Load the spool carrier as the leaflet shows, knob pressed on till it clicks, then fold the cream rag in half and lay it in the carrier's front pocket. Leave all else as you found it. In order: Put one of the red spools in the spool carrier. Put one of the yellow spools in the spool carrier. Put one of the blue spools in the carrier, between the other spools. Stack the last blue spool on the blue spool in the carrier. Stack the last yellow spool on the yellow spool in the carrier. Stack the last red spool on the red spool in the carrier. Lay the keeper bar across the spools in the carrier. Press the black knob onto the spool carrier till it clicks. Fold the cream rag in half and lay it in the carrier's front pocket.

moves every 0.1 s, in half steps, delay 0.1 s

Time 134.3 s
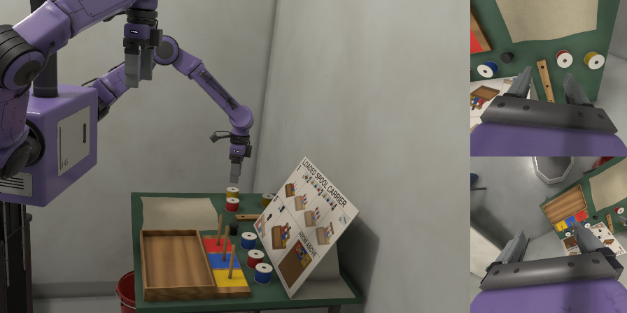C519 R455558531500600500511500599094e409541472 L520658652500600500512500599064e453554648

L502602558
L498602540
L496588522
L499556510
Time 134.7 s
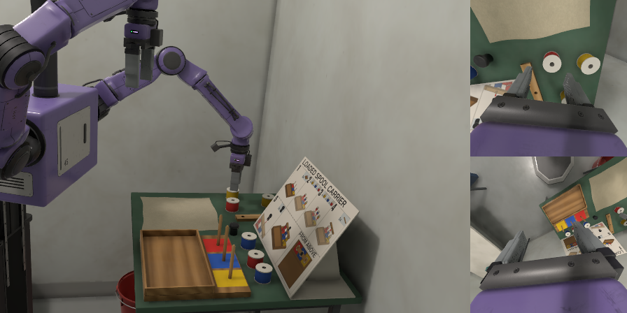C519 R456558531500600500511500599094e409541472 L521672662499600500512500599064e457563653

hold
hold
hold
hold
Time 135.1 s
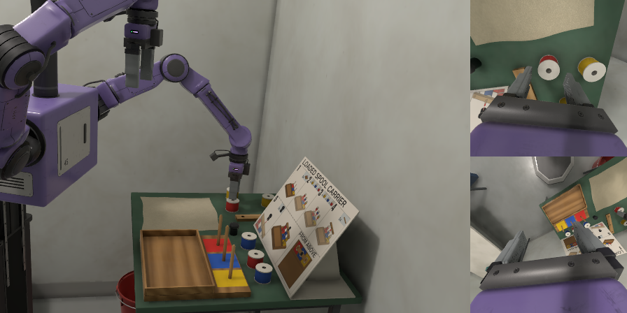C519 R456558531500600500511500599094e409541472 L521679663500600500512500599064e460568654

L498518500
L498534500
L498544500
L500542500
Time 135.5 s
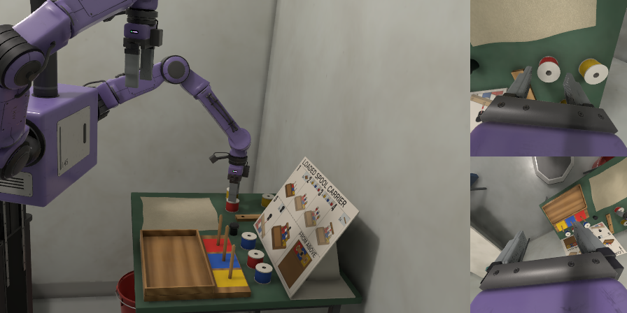C519 R455558531500600500511500599094e409541472 L521682663500600500512500599064e460569654

L500532500
L498522498
hold
hold
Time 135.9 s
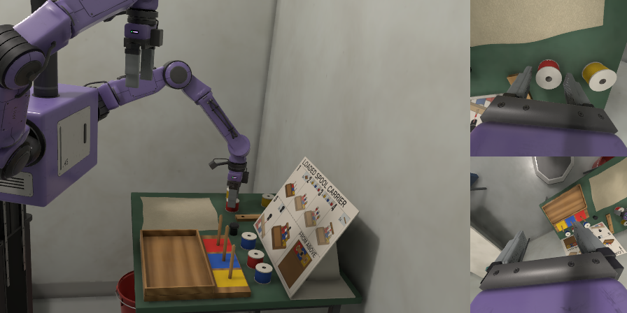C519 R456558531500600500511500599094e409541472 L521687663500600500512500599064e462573654

L500502500
L500500500500500500471
hold
hold
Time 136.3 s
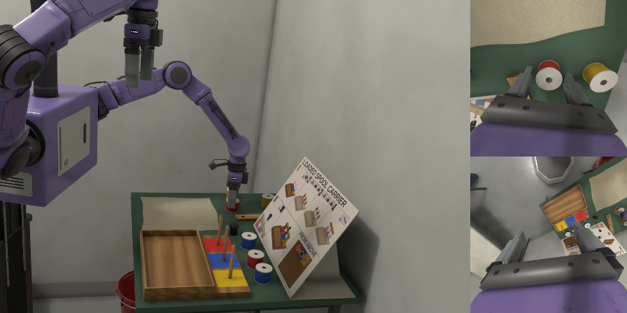C519 R456558531500600500511500599094e409541472 L521688663500600500512500599048e462573654

L500500500
L500496500
L500476498
L499452494
L498430478
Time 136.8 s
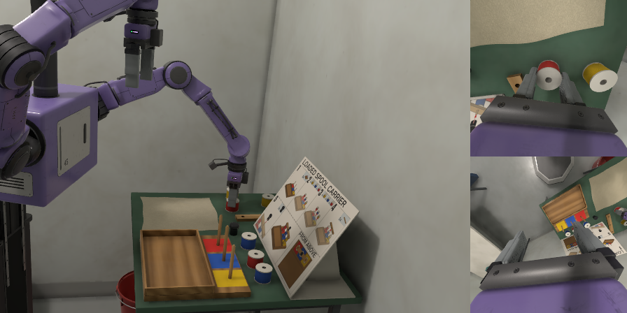C519 R456558531500600500511500599094e409541472 L521687663500600500512500599045e462573654

L498416456
L495410428
L495410406
L491416390
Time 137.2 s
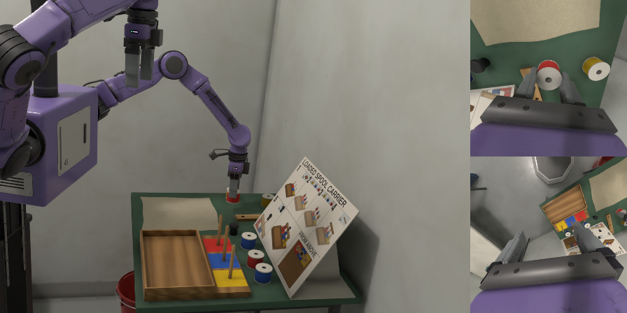C519 R456558531500600500511500599094e409541472 L521675657501600500512500599045e458563651

L490420382
L488426377
L487430375
L485434373
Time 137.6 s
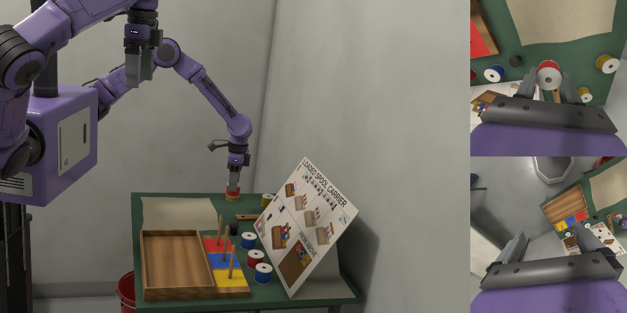C519 R456558531500600500511500599094e409541472 L519662639500600500511500599045e454553641

L483438371
L479446367
L478456365
L476472364
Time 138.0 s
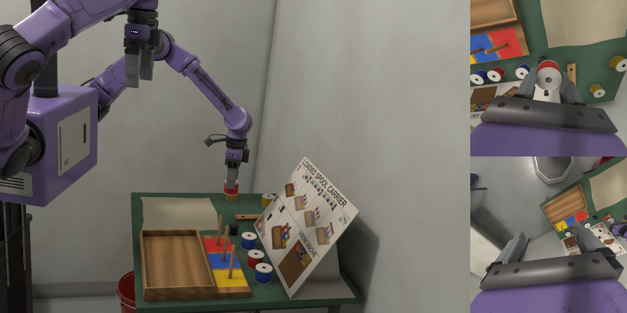C519 R456558531500600500511500599094e409541472 L517651618500600500511500599045e449547630

L474488364
L475510374
L479526392
L486540423
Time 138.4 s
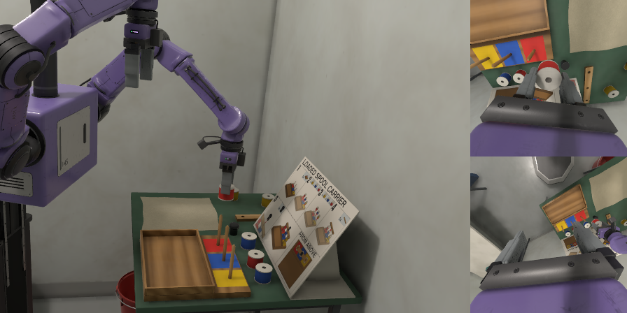C519 R456558531500600500511500599094e409541472 L513648597500600500511500599045e447546618

L491544451
L493534475
L497518490
hold
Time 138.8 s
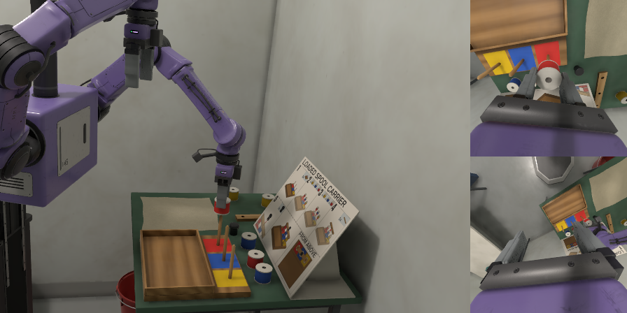C519 R456558531500600500511500599094e409541472 L511655586500600500512500599045e449549611

hold
L500500500
hold
L500504500
L500510502
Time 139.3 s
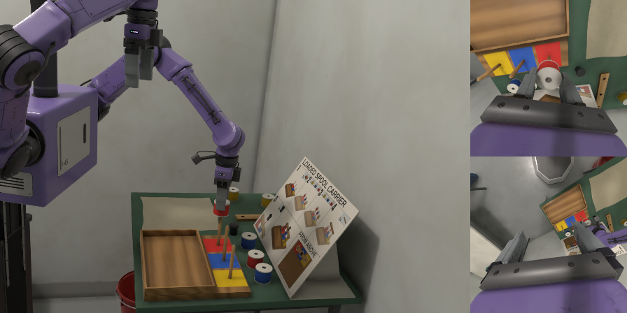C519 R456558531500600500511500599094e409541472 L511656586500600500512500599045e449550611

L500518502
L500524502
L500526502
L500528500
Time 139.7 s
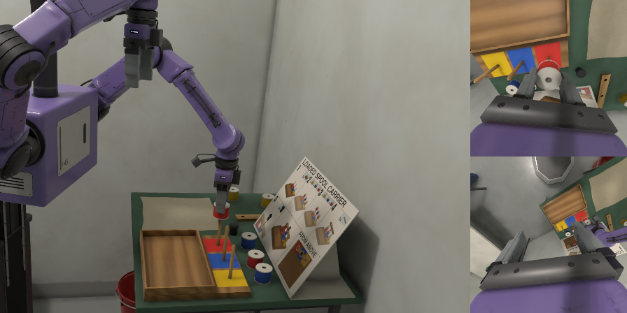C519 R456558531500600500511500599094e409541472 L511658586500600500512500599045e450551611

L500536500
L500552500
L500574500
L500592500
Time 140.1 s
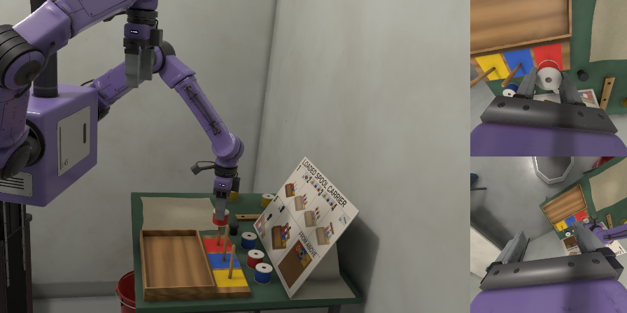C519 R455558531500600500511500599094e409541472 L511665586500600500512500599045e452554610

L500594500
L500582500
L500560500500500498500
L500536500
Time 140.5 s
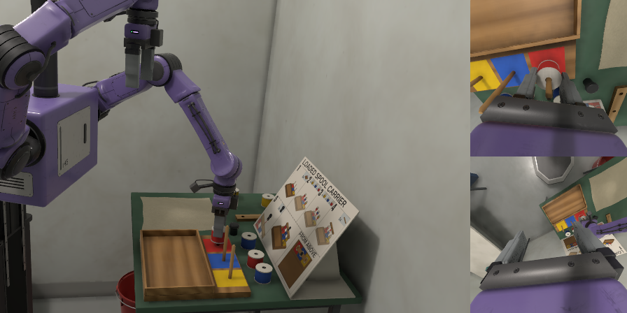C519 R456558531500600500511500599094e409541472 L511679586500600500511500599045e458562608

L500518500500500498519
L500504500
hold
hold
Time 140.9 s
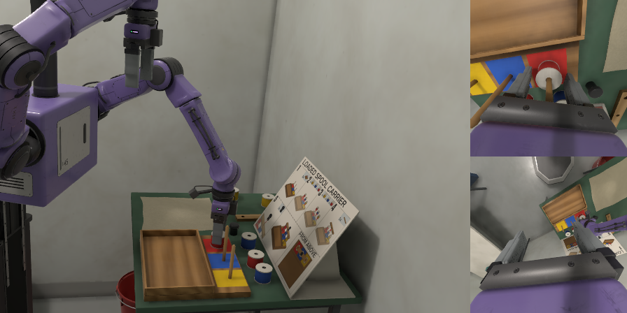C519 R456558531500600500511500599094e409541472 L511683586501600500512500599064e459565607

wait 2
L498474500
L500446500
L500408500
L500384502
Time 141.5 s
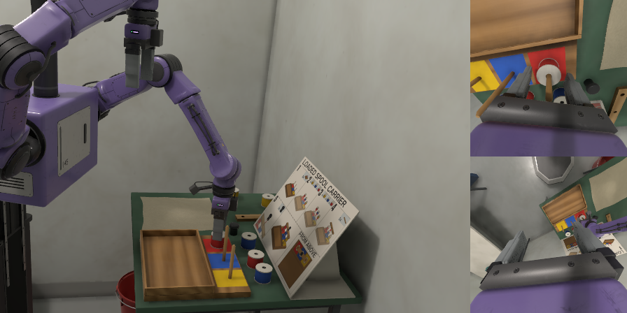C519 R456558531500600500511500599094e409541472 L511678586501600500511500599064e458562607

L499382508
L500396518e463446534
L504418544
L507438574
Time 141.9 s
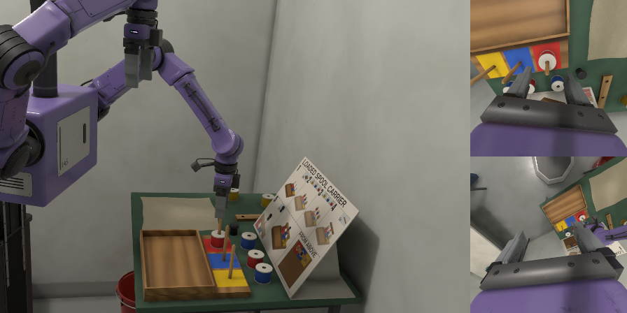C519 R455558531500600500511500599094e409541472 L511660588501600500511500599064e451552611

L513458605500500502500
L515474627
L514488641
L515496647
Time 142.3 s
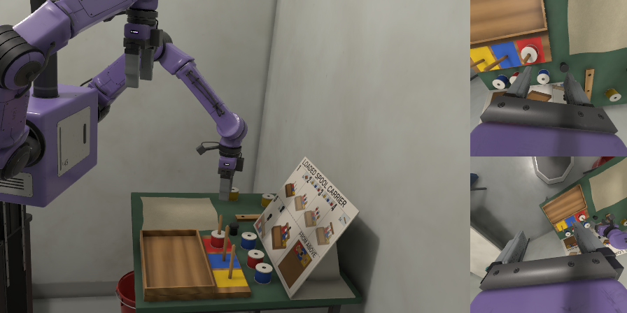C519 R456558531500600500511500599094e409541472 L513653604500600500512500599064e449547621

L515504649
L515508649
L515514647
L515520647
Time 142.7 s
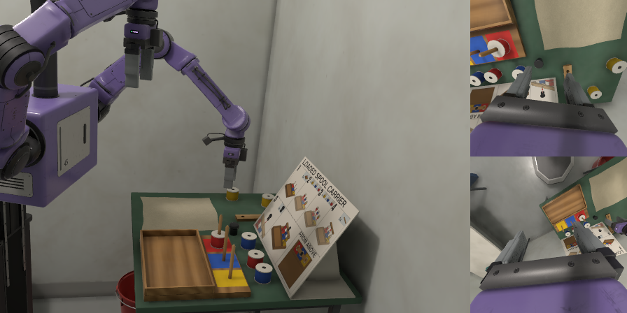C519 R456558531500600500511500599094e409541472 L516653628500600499512501599064e449547634

L515528647
L513536645
L512542643
L510546642
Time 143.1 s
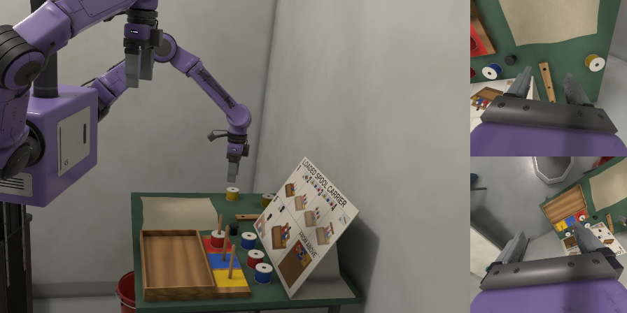C519 R456558531500600500511500599094e409541472 L518658651500600499512501599064e451552647

L510550642
L508554640
L507564630
L506572616
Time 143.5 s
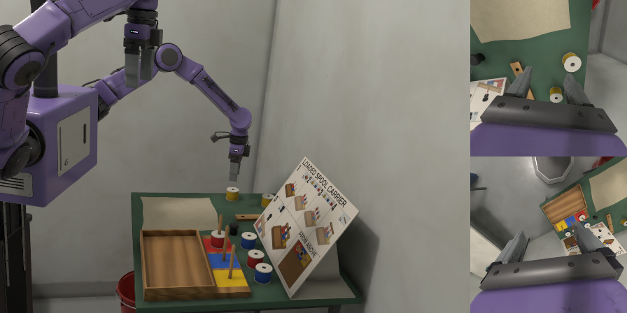C519 R456558531500600500511500599094e409541472 L520666674500600499512501599064e453560658

L503572586
L502566556
L501544528
hold
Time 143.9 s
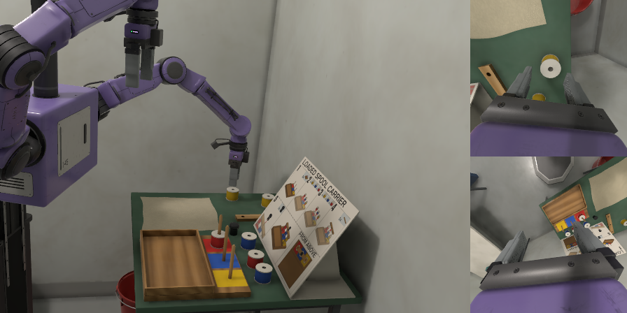C519 R456558531500600500511500599094e409541472 L520677688500600500512500599064e456572665

hold
hold
L500500500
hold
L502510500
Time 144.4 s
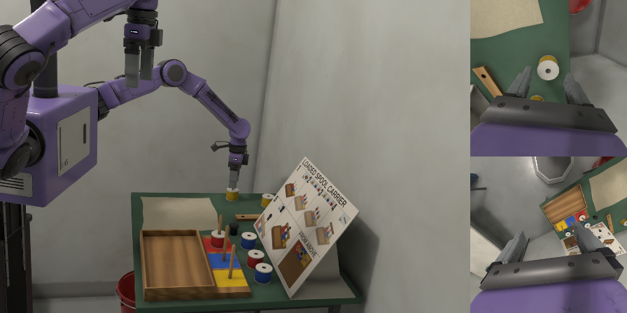C519 R455558531500600500511500599094e409541472 L520679688500600500512500599064e456574666

L502528498
L502540498
L500546498
L502538498
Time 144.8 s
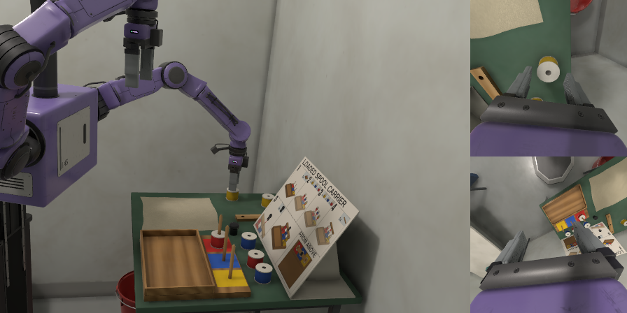C519 R455558531500600500511500599094e409541472 L521682688500600500512500599064e458577666

L500528498
hold
hold
L500502500
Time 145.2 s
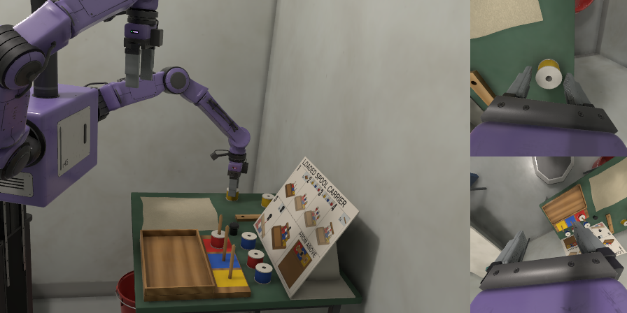C519 R456558531500600500511500599094e409541472 L521687688500600500511500599064e459580666

hold
L500500500500500500471
L500500500
hold
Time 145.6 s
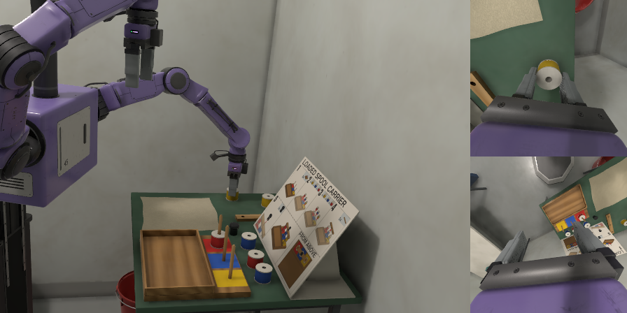C519 R456558531500600500511500599094e409541472 L521688688500600500511500599047e459580666

hold
L500486498
L499462494
L496430480
L492406459
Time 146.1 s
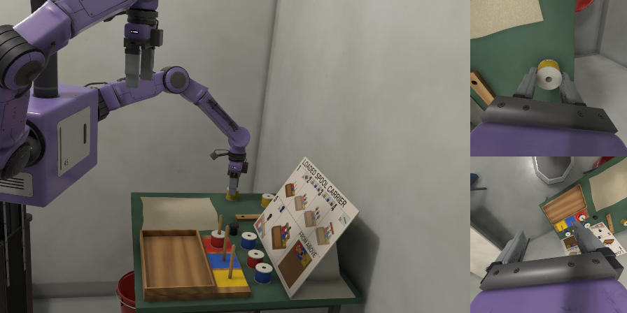C519 R456558531500600500511500599094e409541472 L521687688500600500511500599046e459579666

L485392433
L479390414
L478394400e461404456
L475398392e459410452
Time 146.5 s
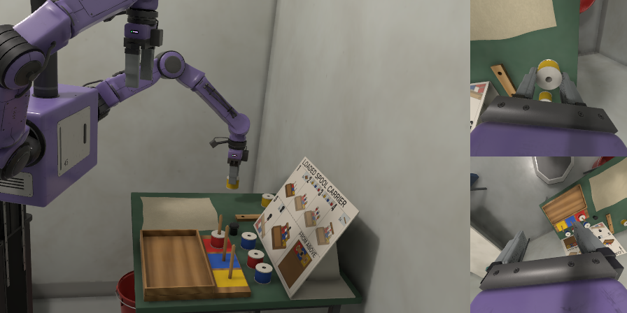C519 R456558531500600500511500599094e409541472 L520673681501600500512500599046e454565662

L475406388e459418448
L472414382e460426442
L471430372e464438437
L470450364
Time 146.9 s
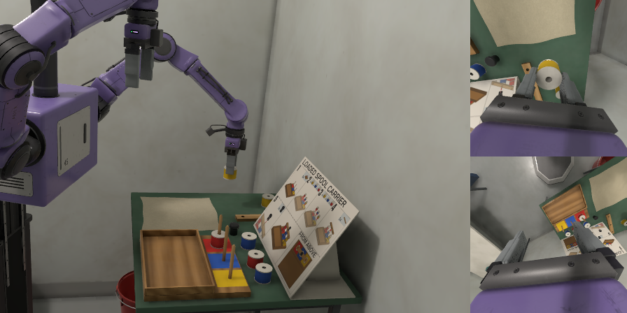C519 R456558531500600500511500599094e409540472 L516657664501600500511500599046e447551653

L473476368
L476500382
L481524409
L488542439
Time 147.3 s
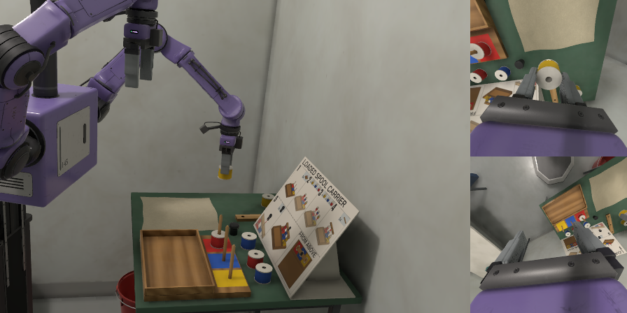C519 R455558531500600500511500599094e409541472 L511649641500600501511499599046e444544643

L492542465
L496530482
hold
hold
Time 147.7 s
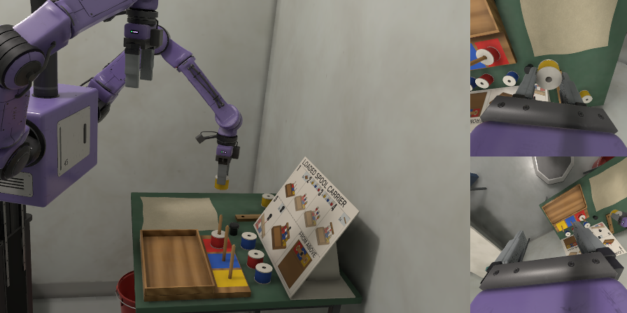C519 R456558531500600500511500599094e409541472 L509655633500600500511500599046e446545638

hold
hold
B501500499
B510500491
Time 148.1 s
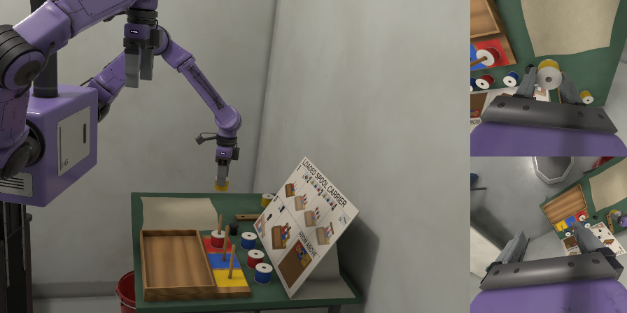C519 R455558531500600500511500599094e409541472 L509656633500600500511500599046e446545638

B525499476
B540499461
L511506493 B548498454
R515506490 B548498454
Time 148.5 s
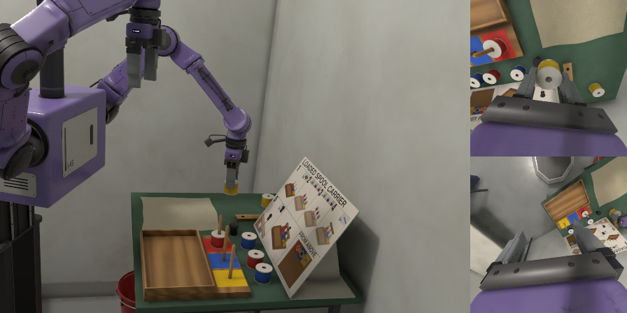C519 R460558526501600500518500598094e412541469 L521655624501600500518500598046e459545632

B539498461
B524499478
hold
R481494512 L487492509
